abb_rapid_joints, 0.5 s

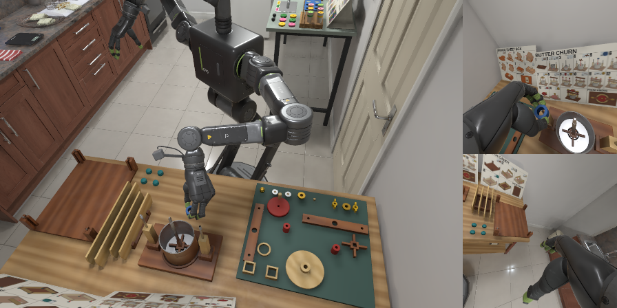R joints 40 115 -3 138 107 -72 44, 271 -317 437, 0 0 -100, 100 0 0, 96, tips 15 -12 123, 21 106 124, 4 106 125, -13 107 122, -28 104 102. L joints 102 65 -101 104 54 -91 123, 509 424 291, 31 -7 -95, -21 -98 0, 23, tips 15 -27 124, 24 -64 125, 6 -66 125, -10 -42 56, -22 -42 51. Torso joints 371. Base. Camera 696 861 1042, -42 -52 -74, -74 67 -4
T_ROB_R: MoveAbsJ [40.2,115.1,-3.3,138.4,107.4,-71.5,44.1], vmax, fine, tool0;
T_ROB_R: g_MoveTo 96.0;
T_ROB_R: Set_thumb [14.9,-12.0,123.1];
T_ROB_R: Set_index [21.1,105.6,124.2];
T_ROB_R: Set_middle [4.0,106.3,125.3];
T_ROB_R: Set_ring [-12.5,106.7,121.6];
T_ROB_R: Set_little [-28.2,104.4,102.2];
T_ROB_L: MoveAbsJ [101.5,65.0,-101.0,104.2,53.8,-91.0,123.4], vmax, fine, tool0;
T_ROB_L: g_MoveTo 22.9;
T_ROB_L: Set_thumb [15.2,-27.2,123.8];
T_ROB_L: Set_index [24.2,-63.8,125.4];
T_ROB_L: Set_middle [5.9,-66.3,124.8];
T_ROB_L: Set_ring [-10.0,-42.4,55.9];
T_ROB_L: Set_little [-21.8,-41.6,50.6];
Set_torso [371.2];
Set_base [0.0,0.0,0.0];

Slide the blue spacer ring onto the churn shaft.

T_ROB_R: MoveAbsJ [40.2,115.2,-3.2,138.3,107.5,-71.6,44.1], vmax, fine, tool0;
T_ROB_L: MoveAbsJ [98.3,53.5,-99.5,93.9,54.0,-88.9,123.1], vmax, fine, tool0;
T_ROB_L: g_MoveTo 8.4;
T_ROB_L: Set_thumb [16.2,-39.3,120.9];
T_ROB_L: Set_index [23.1,-57.2,123.5];
T_ROB_L: Set_middle [6.5,-60.7,123.6];
T_ROB_L: Set_ring [-10.5,-41.9,56.3];
T_ROB_L: Set_little [-21.0,-40.8,51.0];
Set_base [-0.1,0.1,0.0];
